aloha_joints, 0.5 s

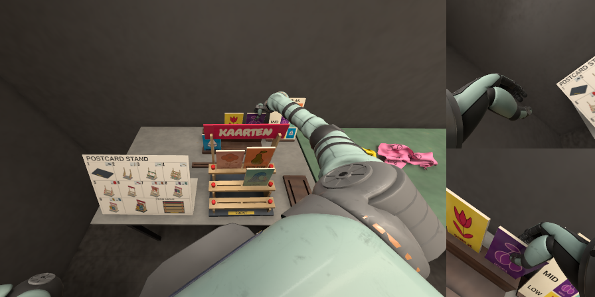R joints 32 56 -22 54 74 -51 39, 562 -544 195, 13 22 -97, 87 -50 1, 15, tips 13 27 104, 20 53 105, 6 56 105. L joints 35 14 60 125 111 -155 32, 404 422 441, 49 -14 -86, -83 23 -50, 20, tips 12 -23 105, 20 -56 106, 5 -56 106. Torso joints 411. Base. Head -30 50. Camera 64 -39 739, 55 -32 -77, -50 -87 0
[0.619, 0.247, 1.053, 2.175, 1.942, -2.707, 0.564, 0.25, 0.012, -0.023, 0.105, 0.020, -0.056, 0.106, 0.005, -0.056, 0.106, 0.563, 0.982, -0.382, 0.938, 1.298, -0.891, 0.674, 0.19, 0.013, 0.027, 0.104, 0.020, 0.053, 0.105, 0.006, 0.056, 0.105, 0.411, 0.000, 0.000, 0.000, -0.522, 0.871]

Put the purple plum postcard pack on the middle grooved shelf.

[0.619, 0.247, 1.053, 2.176, 1.942, -2.707, 0.564, 0.25, 0.012, -0.023, 0.105, 0.020, -0.056, 0.106, 0.005, -0.056, 0.106, 0.564, 0.968, -0.387, 0.922, 1.285, -0.874, 0.665, 0.13, 0.013, 0.029, 0.104, 0.020, 0.050, 0.105, 0.006, 0.051, 0.105, 0.411, 0.000, 0.000, 0.000, -0.522, 0.871]
